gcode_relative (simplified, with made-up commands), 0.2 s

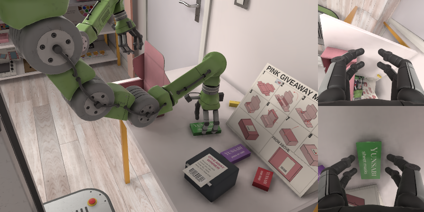R 586 -106 769, -1 0 -100, 30 95 0, 74, tips 19 -45 146, 18 45 147, -18 44 147, -18 -45 146. L 499 394 890, 24 -29 -93, 92 37 12, 31, tips 18 24 146, 18 -23 147, -18 -24 146, -18 24 146. Base. Camera 47 -761 1434, 37 73 -58, 89 -45 2

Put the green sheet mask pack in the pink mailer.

T1 G91 G1 X0.7 Y0.0 Z-9.6 A0.0 B0.0 C0.0 S65.5
T1 M100 (thumb) 0.0 5.2 0.0
T1 M100 (index) 0.0 -5.3 0.0
T1 M100 (middle) 0.0 -5.1 0.1
T1 M100 (ring) 0.0 5.3 0.0
T2 G91 G1 X0.0 Y0.0 Z0.0 A0.0 B0.0 C0.0 S31.0
